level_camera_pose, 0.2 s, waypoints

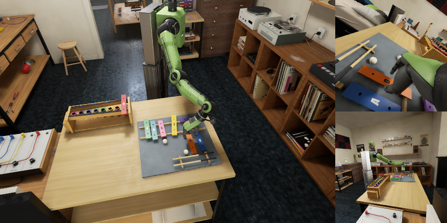R 102 934 785, 1 100 -7, -98 0 -18, 23, tips 15 21 124, 15 73 126, 6 43 74, -10 40 66. Base. Camera 981, -2 68 74, 100 3 0
R526734446501600493402500482023t500500500i500500500m500500500r500500500 B500500500

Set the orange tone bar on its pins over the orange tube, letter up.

R526734446501600492402499482023m500500499
